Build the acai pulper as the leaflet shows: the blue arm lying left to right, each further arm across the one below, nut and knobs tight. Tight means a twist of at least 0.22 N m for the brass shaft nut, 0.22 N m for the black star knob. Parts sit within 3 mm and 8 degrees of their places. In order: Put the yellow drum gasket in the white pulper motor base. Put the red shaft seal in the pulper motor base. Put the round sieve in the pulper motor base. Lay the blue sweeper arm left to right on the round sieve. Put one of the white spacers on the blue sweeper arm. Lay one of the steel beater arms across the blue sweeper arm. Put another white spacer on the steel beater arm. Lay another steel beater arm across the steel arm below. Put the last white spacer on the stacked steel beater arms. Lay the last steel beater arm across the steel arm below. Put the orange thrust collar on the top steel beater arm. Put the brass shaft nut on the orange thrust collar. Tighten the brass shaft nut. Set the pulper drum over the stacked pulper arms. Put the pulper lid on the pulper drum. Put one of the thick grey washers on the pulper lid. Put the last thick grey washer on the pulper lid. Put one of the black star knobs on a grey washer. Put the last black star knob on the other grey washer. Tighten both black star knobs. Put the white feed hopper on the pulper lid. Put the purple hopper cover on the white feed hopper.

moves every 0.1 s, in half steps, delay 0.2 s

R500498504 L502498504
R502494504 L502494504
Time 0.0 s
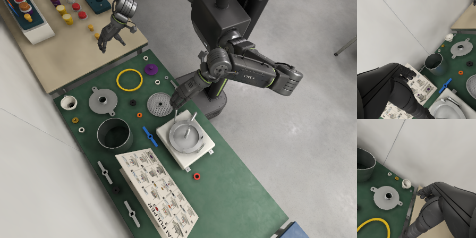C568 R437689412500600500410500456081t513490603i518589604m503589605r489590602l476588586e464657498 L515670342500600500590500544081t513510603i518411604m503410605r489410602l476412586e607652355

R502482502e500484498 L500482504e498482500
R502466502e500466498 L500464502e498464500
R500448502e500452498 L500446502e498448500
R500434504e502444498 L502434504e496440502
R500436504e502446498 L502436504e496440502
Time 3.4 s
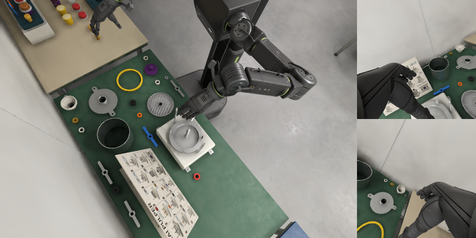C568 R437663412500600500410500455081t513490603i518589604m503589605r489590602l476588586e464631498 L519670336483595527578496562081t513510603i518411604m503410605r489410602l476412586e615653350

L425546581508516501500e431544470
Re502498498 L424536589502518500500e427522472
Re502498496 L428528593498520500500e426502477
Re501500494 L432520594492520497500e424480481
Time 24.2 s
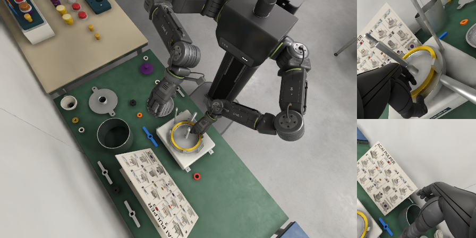C568 R498663330500600500434500425081t513490603i518589604m503589605r489590602l476588586e490630420 L540748336500600500576500565014t514479590i514442591m505464561r492466553l482468548e611663315

L500426502l500500501e512446499
L500402500e518430500
L500386502r500500501l500500501e526420502
L500376502e527418508
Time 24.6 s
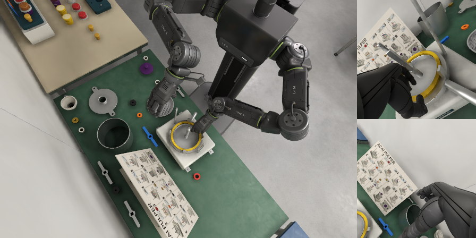C568 R498663330500600500434500425081t513490603i518589604m503589605r489590602l476588586e490631420 L540737336500600500576500566014t514479590i514442591m505464562r492466555l482468549e613656314

L502374502e531418511
L502372502e531420515
L500374502
L500378502
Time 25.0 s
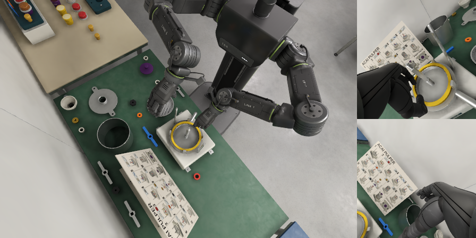C568 R498663330500600500434500425081t513490603i518589604m503589605r489590602l476588586e490631420 L540716336499600500576500566014t514479590i514442591m505464562r492466555l482468550e619642316

L500392502
L500414502
L500446502
hold
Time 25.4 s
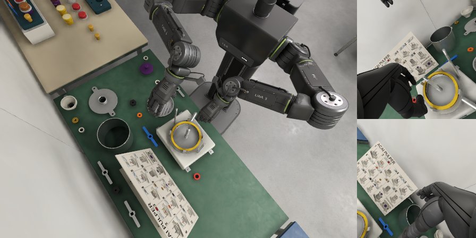C568 R498663330500600500434500425081t513490603i518589604m503589605r489590602l476588586e490631420 L540698336500600500576500566014t514479590i514442591m505464562r492466555l482468550e624633319

hold
hold
L502498504
hold
Lt500500501i500499502
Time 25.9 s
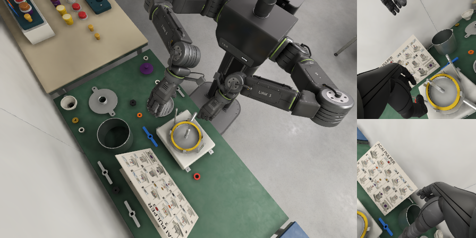C568 R498663330500600500434500425081t513490603i518589604m503589605r489590602l476588586e490631420 L540695336500600500576500565014t514479590i514442591m505464562r492466555l482468550e625632319

L500498502t500505507i499493508
Lt500516513i498482513
Lt501525512i499475510
Lt500526506i500479505
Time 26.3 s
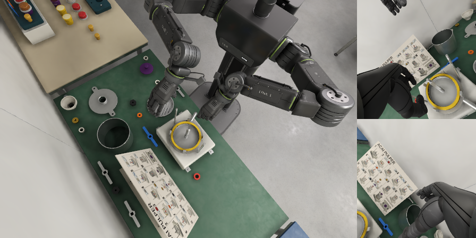C568 R498663330500600500434500425081t513490603i518589604m503589605r489590602l476588586e490631420 L540694336500600500576500566016t514480592i514440594m505464562r492466555l482468550e625632319

Lt498517500
Lt498508499i500495499
hold
hold
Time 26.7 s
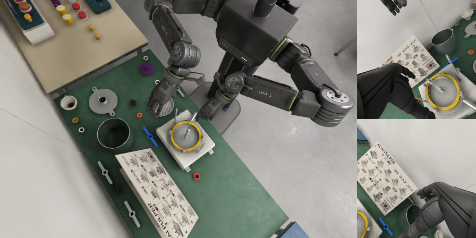C568 R498663330500600500434500425081t513490603i518589604m503589605r489590602l476588586e490631420 L540694336500600500576500565057t514508604i513413604m505464562r492466555l482468550e625632319

Li500499500
hold
hold
L501484488t500495501i500511501e508492503
L501472468t500489501i500512501e520492502
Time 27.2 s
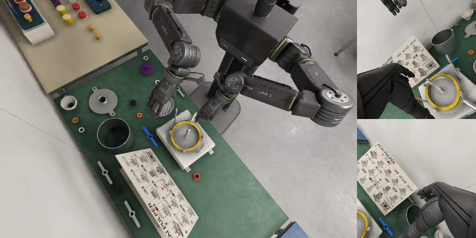C568 R498663330500600500434500425081t513490603i518589604m503589605r489590602l476588586e490631420 L540694336500600500576500565061t513511603i513411604m505464562r492466555l482468550e625632319

L504478431502498504500t500488501i500511501e538508497
L505494399507496507500t500487500i500510500e549528490
L507514375509494509500t500488500i500507500
L508524365511492513500t500490500i500505500
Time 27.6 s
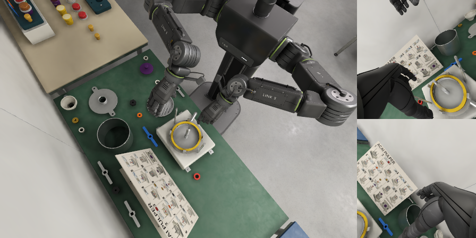C568 R498663331500600500434500425081t513490603i518589604m503589605r489590602l476588586e490631420 L540691326498600502575500566041t513498605i513425605m505464562r492466555l482468550e630632319

L508530363511492513500t500495500i500505500
L508532363511492515500t500497500i500505500
L508540367511492515500t500499500e511542489
L508552371511492515500t500494499i501508499m500500499r500500499l500499499
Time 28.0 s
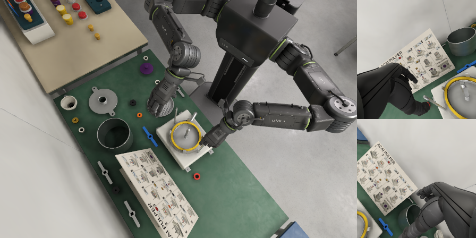C568 R498663330500600500434500425081t513490603i518589604m503589605r489590602l476588586e490631420 L541696303491599509572500569028t513489605i513432605m505464562r492466555l482468550e637641316

L508574387511492515500t500501500i500501500m500500501r500500501l500499500
L506596407511490515500t499500500i500499500
L505618439511490515500m500500501r500500501l500500501
L505630465511490515500e479570490
